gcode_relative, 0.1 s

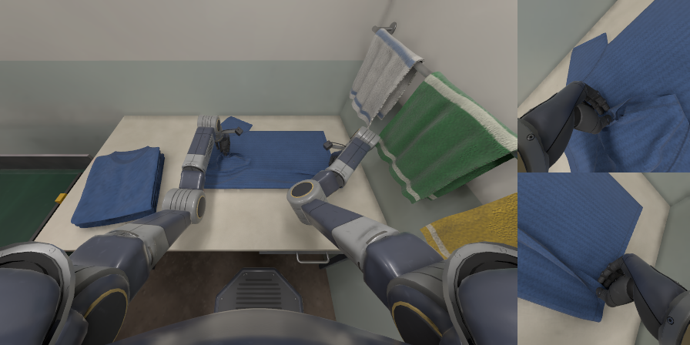R 551 -332 822, -37 3 -93, 93 -8 -37, 7, tips 15 37 124, 21 59 125, 4 59 125, -12 58 121, -27 60 109. L 676 159 824, -19 1 -98, -98 5 19, 7, tips 15 -37 124, 21 -59 125, 4 -59 125, -12 -59 122, -27 -60 109. Base. Head 0 54. Camera 108 0 1453, 58 0 -82, 0 -100 0

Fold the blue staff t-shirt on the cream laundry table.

T1 G91 G1 X2.4 Y0.2 Z-0.2 A0.0 B0.0 C0.0 S20.3
T1 M100 (thumb) 0.1 3.0 -0.1
T1 M100 (index) 0.0 -1.4 -0.4
T1 M100 (middle) 0.0 -1.8 -0.8
T2 G91 G1 X1.1 Y0.3 Z0.4 A0.0 B0.0 C0.0 S19.6
T2 M100 (thumb) 0.1 -4.4 -0.5
T2 M100 (index) -0.4 1.2 -0.5
T2 M100 (middle) 0.0 1.4 -0.4
T2 M100 (ring) 0.3 1.4 0.1
